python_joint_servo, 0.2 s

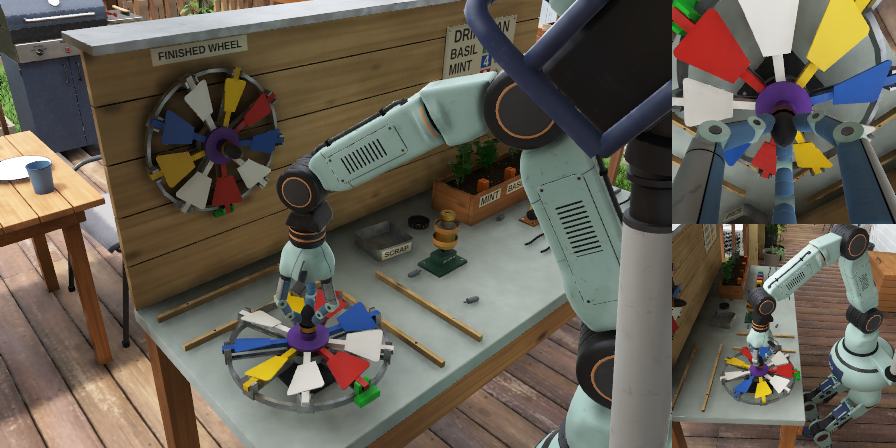R joints -11 13 102 -2 54 13, 443 88 975, 1 1 -100, 100 -2 1, 20, tips 0 -19 145, 16 9 145, -15 9 145. Torso joints 219. Base. Camera -53 729 1607, 49 -72 -49, -82 -57 0
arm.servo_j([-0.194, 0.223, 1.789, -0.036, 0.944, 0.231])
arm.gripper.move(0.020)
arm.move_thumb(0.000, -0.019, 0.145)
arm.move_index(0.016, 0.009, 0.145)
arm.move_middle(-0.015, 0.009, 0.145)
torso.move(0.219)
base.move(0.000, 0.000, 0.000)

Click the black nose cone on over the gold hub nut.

arm.servo_j([-0.196, 0.224, 1.791, -0.037, 0.941, 0.234])
arm.gripper.move(0.005)
arm.move_thumb(0.000, 0.006, 0.131)
arm.move_index(-0.014, -0.010, 0.121)
arm.move_middle(0.016, -0.009, 0.121)
